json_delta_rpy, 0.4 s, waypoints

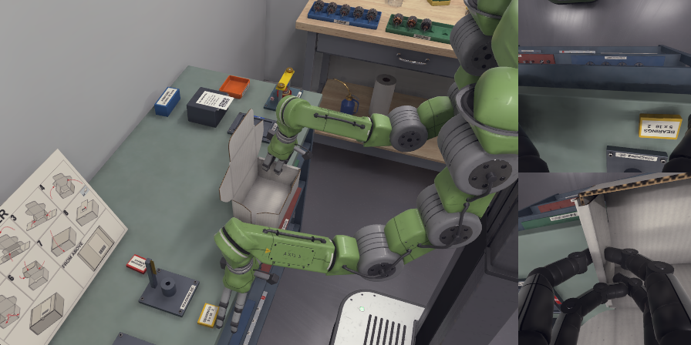R 523 -109 920, 20 -15 -97, 19 98 -11, 3, tips 18 -13 146, 18 6 144, -18 17 148, -18 17 129. L 471 313 884, -1 -13 -99, 4 99 -13, 126, tips 19 100 127, 18 -103 128, -18 -103 128, -18 102 129. Base. Camera 252 901 1921, 22 -68 -70, -95 -33 2

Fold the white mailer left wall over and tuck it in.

{"right": {"position": {"x": -4.0, "y": -1.9, "z": -15.4}, "rotation": {"roll": 0.0, "pitch": 1.2, "yaw": -0.2}, "grip": 0.00, "thumb": {"thumb_x": 0.6, "thumb_y": 20.1, "thumb_z": -10.2}, "index": {"index_x": 0.0, "index_y": -25.6, "index_z": -15.8}, "middle": {"middle_x": 0.0, "middle_y": -37.4, "middle_z": -20.4}, "ring": {"ring_x": 0.0, "ring_y": 2.6, "ring_z": 4.0}}, "left": {"position": {"x": 55.3, "y": 5.8, "z": -3.1}, "rotation": {"roll": -2.0, "pitch": -0.2, "yaw": 1.2}, "thumb": {"thumb_x": 0.0, "thumb_y": 0.8, "thumb_z": -0.7}, "index": {"index_x": 0.0, "index_y": -0.2, "index_z": -0.6}, "middle": {"middle_x": 0.0, "middle_y": 1.0, "middle_z": 0.5}, "ring": {"ring_x": 0.0, "ring_y": 0.2, "ring_z": -0.2}}, "base": {"forward": 0.2, "left": -0.4, "turn_left": 0.0}}
